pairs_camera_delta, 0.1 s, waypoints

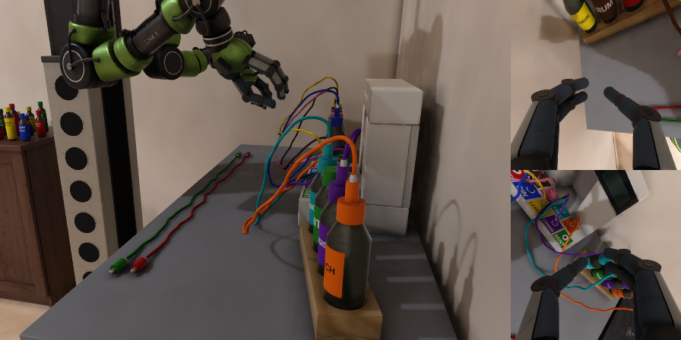R 40 -152 810, 76 63 16, 52 -43 -74, 23, tips 0 -20 146, 12 19 146, -12 20 147. L 37 -258 1497, 59 69 41, -37 69 -62, 22, tips 0 20 146, 12 -19 147, -12 -19 147. Base. Camera 396, 0 -96 -29

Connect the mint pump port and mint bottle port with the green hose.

R: position x=-54 y=+48 z=-123 rotation rx=-10.4 ry=+8.2 rz=+4.7 grip=+1 thumb thumb_x=+0 thumb_y=+0 thumb_z=+0 index index_x=+0 index_y=+0 index_z=+0 middle middle_x=+0 middle_y=+0 middle_z=+0 | L: position x=-21 y=+32 z=+7 rotation rx=+8.0 ry=+11.3 rz=+12.3 grip=+1 thumb thumb_x=+0 thumb_y=+0 thumb_z=+1 index index_x=+0 index_y=+0 index_z=+0 middle middle_x=+0 middle_y=+0 middle_z=+0 | base forward=+0 left=+0 turn_left=+0.0
